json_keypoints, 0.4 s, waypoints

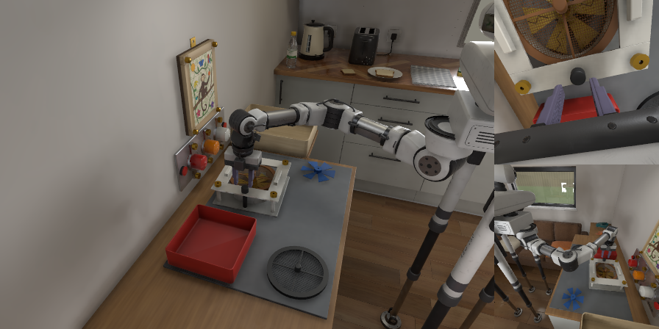R 799 110 131, 0 0 -100, -100 -5 0, 40. Base. Camera 487 916 798, 29 -77 -57, -94 -34 0
{"arm": {"points": [798.3, 110.3, 251.0, 828.6, 111.5, 131.1, 768.9, 108.5, 130.9]}, "base": [0.0, 0.0, 0.000]}

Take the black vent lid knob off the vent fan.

{"arm": {"points": [794.9, 103.8, 215.2, 825.3, 105.4, 95.4, 765.5, 102.2, 95.1]}, "base": [-0.1, -0.1, 0.000]}
